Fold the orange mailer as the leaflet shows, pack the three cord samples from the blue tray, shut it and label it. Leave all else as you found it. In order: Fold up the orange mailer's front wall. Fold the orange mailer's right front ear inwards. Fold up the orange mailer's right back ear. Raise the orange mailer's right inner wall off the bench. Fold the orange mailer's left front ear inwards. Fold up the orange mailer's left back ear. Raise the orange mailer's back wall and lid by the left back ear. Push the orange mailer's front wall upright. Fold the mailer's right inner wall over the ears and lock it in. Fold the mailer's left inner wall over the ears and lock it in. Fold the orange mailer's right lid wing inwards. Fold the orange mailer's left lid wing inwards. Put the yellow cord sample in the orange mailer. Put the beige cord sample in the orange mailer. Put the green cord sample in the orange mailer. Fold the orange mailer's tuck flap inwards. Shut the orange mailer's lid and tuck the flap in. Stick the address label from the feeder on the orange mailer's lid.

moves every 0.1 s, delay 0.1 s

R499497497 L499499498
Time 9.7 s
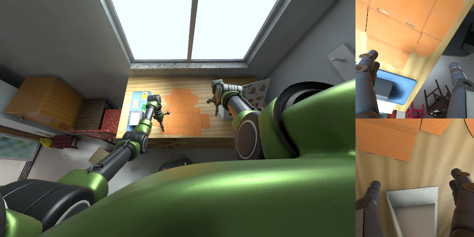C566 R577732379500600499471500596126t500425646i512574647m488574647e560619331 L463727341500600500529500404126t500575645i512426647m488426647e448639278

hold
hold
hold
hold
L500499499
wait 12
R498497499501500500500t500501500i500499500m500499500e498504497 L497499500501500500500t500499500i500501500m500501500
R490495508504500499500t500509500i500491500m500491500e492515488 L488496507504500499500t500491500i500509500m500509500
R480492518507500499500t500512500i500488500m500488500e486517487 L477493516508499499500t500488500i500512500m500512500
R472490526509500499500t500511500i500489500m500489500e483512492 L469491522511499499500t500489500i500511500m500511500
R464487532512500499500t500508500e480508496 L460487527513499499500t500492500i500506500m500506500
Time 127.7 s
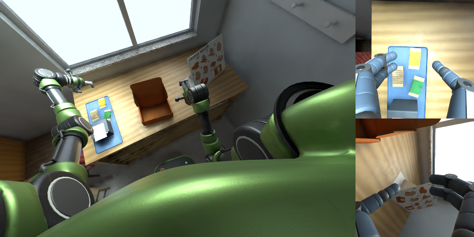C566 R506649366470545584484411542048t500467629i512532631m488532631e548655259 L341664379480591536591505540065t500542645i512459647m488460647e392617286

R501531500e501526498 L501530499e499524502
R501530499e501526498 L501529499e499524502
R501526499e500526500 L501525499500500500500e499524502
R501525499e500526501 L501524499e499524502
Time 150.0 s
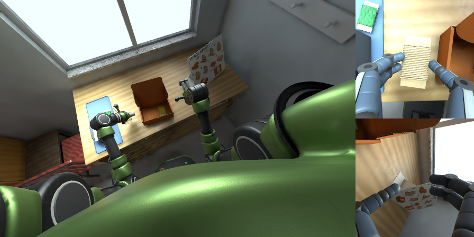C566 R506649366470545584484411543048t500467629i512532631m488532631e547654260 L416684332483589543594501535047t500535646i512474646m488468647e443654224

L569501530500502499500
L564505542499501499500
L555515551495500498500
L545526552492500496500
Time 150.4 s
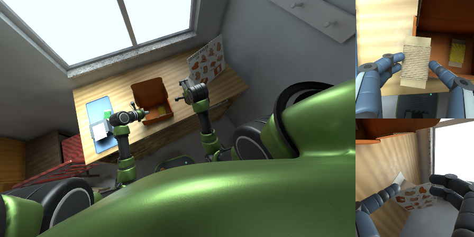C566 R506649367470545584484411543048t500467629i512532631m488532631e547654260 L436684340484589543594501533047t500535646i512474646m488468647e442654227

L528538541488500495500
L513546527486500494500
L502550513486500494500
L498547506488500495500
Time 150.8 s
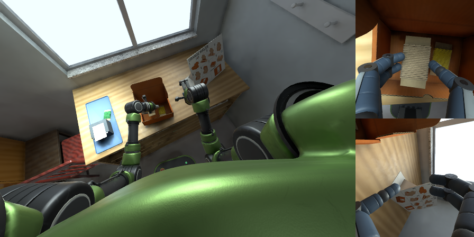C566 R506649366470545584484411543048t500467629i512532631m488532631e547654259 L448698354489595530594501534047t500535646i512474646m488468647e441652246

L498536502491500496500
L499524501494500497500
hold
L500506499
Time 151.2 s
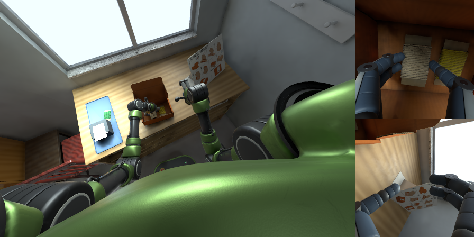C566 R506649366470545584484411543048t500467629i512532631m488532631e547654259 L448709355493598521594500534047t500535646i512473646m488468647e440651251

hold
hold
Lt500493499i500502501m500508499
Lt500498500i500501501m500503500
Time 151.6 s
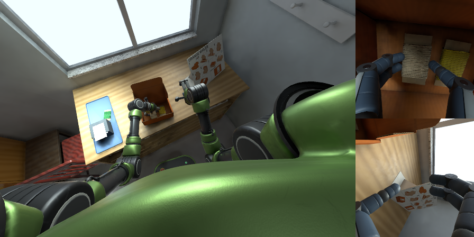C566 R506649367470545584484411542048t500467629i512532631m488532631e547654260 L448709356492598520594500534047t500535646i512473645m488469647e440651253

Lt500501500i500499500m500499500
Lt500502500i500498500m500498500
Lt500503500i500496501m500496500
Lt500504500i500494502m500496500
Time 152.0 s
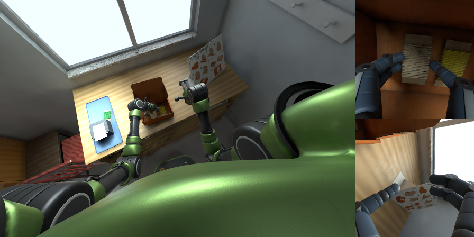C566 R506649367470545584484411543048t500467629i512532631m488532631e547654260 L448709356492598520594501534050t500537646i512473644m488467647e440651253

Lt500507500i500485503m500492500
Lt500504500i500482503
Li500482503
Li500489501
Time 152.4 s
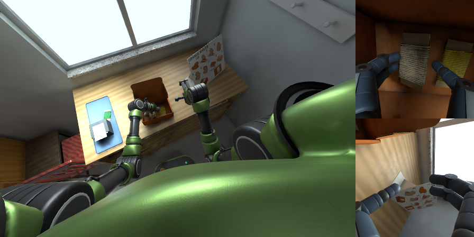C566 R506649366470545584484411543048t500467629i512532631m488532631e547654260 L448710355493598520594500534065t500542646i512460646m488460647e440651252

Li500499500
Li500505500m500499500
L500497499501500500500
L500481498505500502500i500504500
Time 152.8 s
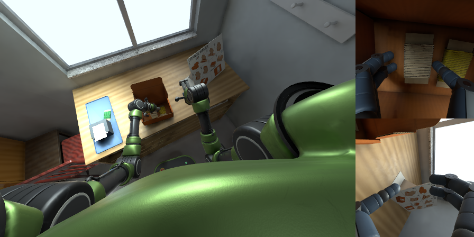C566 R506649366470545584484411543048t500467629i512532631m488532631e547654259 L448710355493598519594500534067t500542646i512456647m488459647e440651252

L501461496510500503500
L503444491515500505500
L502438483517500506500
L490446469515500506500
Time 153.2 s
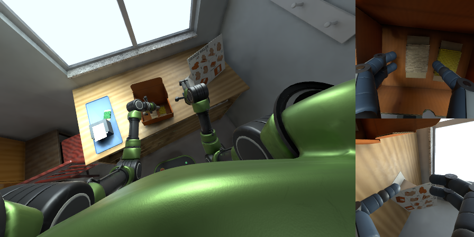C566 R506649366470545584484411543048t500467629i512532631m488532631e547654259 L448698354489595530594500533066t500542646i512459647m488459647e441653243

L473458456512500505500
L455474449508500503500
L444485452505500502500
L435495471500501501500
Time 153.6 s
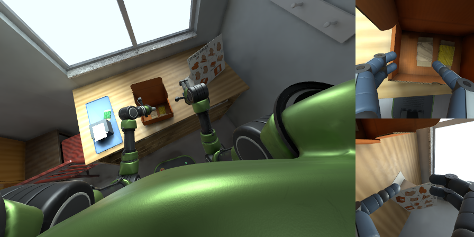C566 R506649366470545584484411543048t500467629i512532631m488532631e547654259 L441685343485590542594500533066t500542646i512459647m488459647e441654230

L429500492496503500500
L424503509493504500500
L422504516491504500500
L422504517491504500500
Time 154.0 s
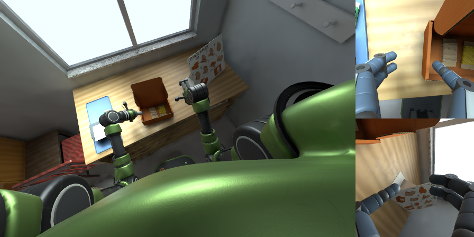C566 R506649367470545584484411543048t500467629i512532631m488532631e547654260 L419684338486590541595500531066t500542646i512459647m488459647e440654231

L422504517491504500500
L423506516491504500500
L424510516491504500500
L426515516492503500500
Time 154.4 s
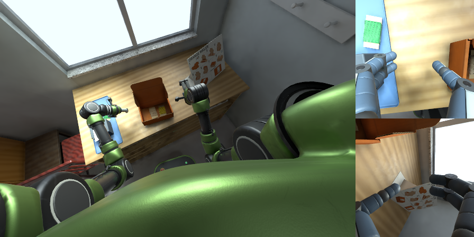C566 R506649366470545584484411543048t500467629i512532631m488532631e548654259 L391687344489594531597503525066t500542646i512459647m488459647e424649253

L427519516492503500500
L430526515492503500500
L437530514493503500500
L458524508495502500500
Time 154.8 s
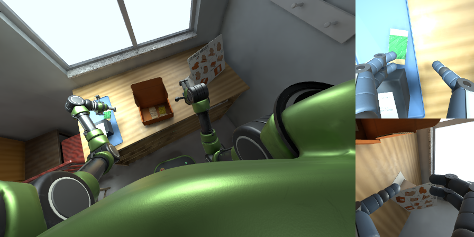C566 R506649366470545584484411543048t500467629i512532631m488532631e548654259 L369693349491597523598504521066t500542646i512459647m488459647e412641265

L479513503
hold
L500500499
hold
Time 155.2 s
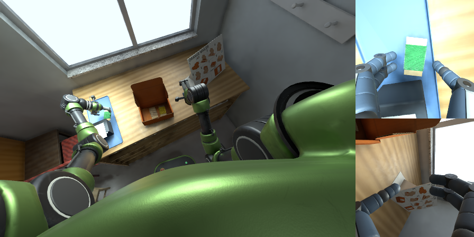C566 R506649366470545584484411543048t500467629i512532631m488532631e548654259 L359699351491598519598505519066t500542646i512459647m488459647e403633272

hold
L500508498
L499516496
L500523496
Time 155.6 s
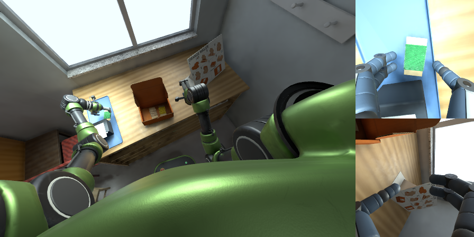C566 R506649366470545584484411543048t500467629i512532631m488532631e548654259 L358700351491598519598505519066t500542646i512459647m488459647e403633272

L500524497
L499518498
L498511498
L498508499
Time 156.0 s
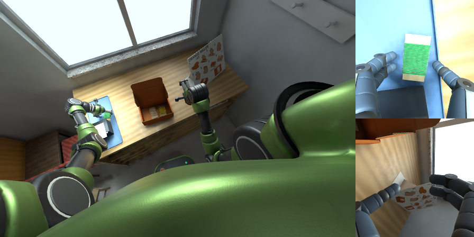C566 R506649366470545584484411543048t500467629i512532631m488532631e548654259 L358708350491598519598505520066t500542646i512459647m488459647e402632273

L500507499
L501506499
hold
hold
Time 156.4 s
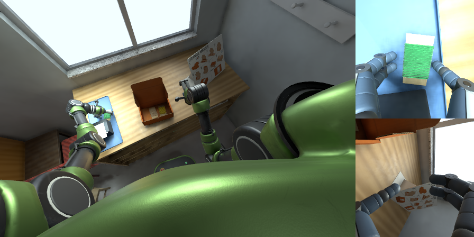C566 R506649366470545584484411543048t500467629i512532631m488532631e548654259 L357710350491598519598505520066t500542646i512459647m488459647e401631274

L501501499
hold
hold
Lt500495500i500505500m500505500
hold
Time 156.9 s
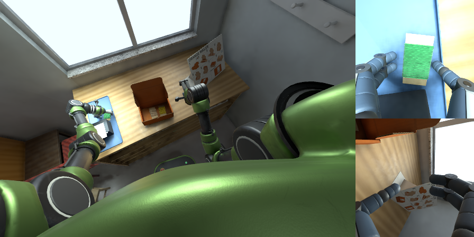C566 R506649366470545584484411543048t500467629i512532631m488532631e548654259 L357710350492598520598504520065t500542646i512459647m488459647e400631274

Li500505500m500505500
Lt500495500i500505500m500505500
Lt500495500i500505500m500505500
Li500505500m500505500
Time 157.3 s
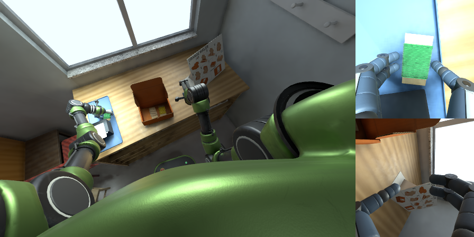C566 R506649366470545584484411543048t500467629i512532631m488532631e547654259 L357710350492598520598504519059t500540646i512465647m488465647e400631274

Lt500495500i500506500m500505500
Li500506500m500505500
Lt500495500i500506500m500505500
Lt500499500i500502500m500505500
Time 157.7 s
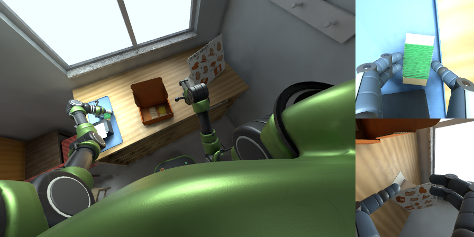C566 R506649366470545584484411543048t500467629i512532631m488532631e547654259 L357710350492598520598504520052t500540646i512470647m488470647e400631274

Li500502499m500501499
Lt500494499i500504499m500503499
Lt500490499i500506499m500505499
Lt500489499i500506499m500506499
hold
Li500507499
